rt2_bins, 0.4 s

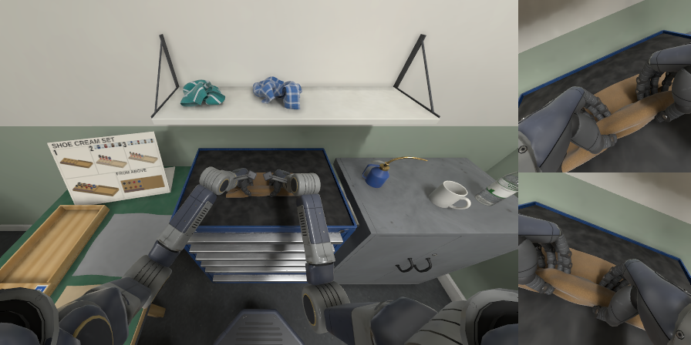R 569 -54 982, 8 33 -94, 100 -5 6, 34, tips 15 21 124, 21 69 126, 4 69 125, -12 68 121, -28 63 109. L 574 41 983, 5 -34 -94, -100 5 -7, 28, tips 15 -19 125, 21 -62 127, 4 -61 126, -13 -56 122, -28 -55 109. Base. Head 0 46. Camera 114 1 1548, 70 0 -72, 0 -100 0

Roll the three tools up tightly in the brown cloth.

0 115 128 134 129 139 127 199 128 125 129 128 130 129 128 129 129 129 129 128 128 128 128 115 129 134 128 141 128 255 128 128 128 128 128 128 128 128 128 128 128 128 128 128 128 128 128 128 128 128
